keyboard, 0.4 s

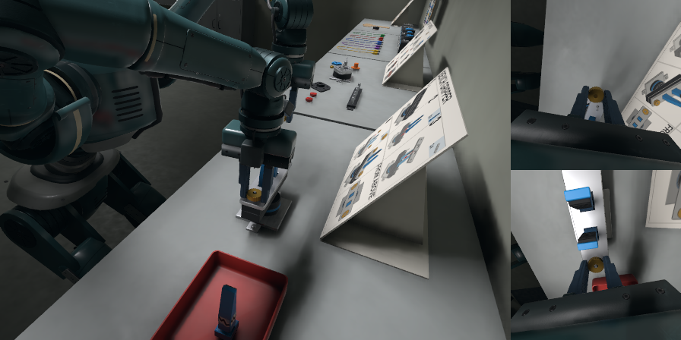R 23 333 450, 0 100 -1, 95 -1 -30, 27. L 78 273 664, 1 100 -1, 96 -1 -29, 26. Base. Camera 428, 4 54 84, 100 -7 0

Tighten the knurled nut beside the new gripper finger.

R> a1 z12 L> x25
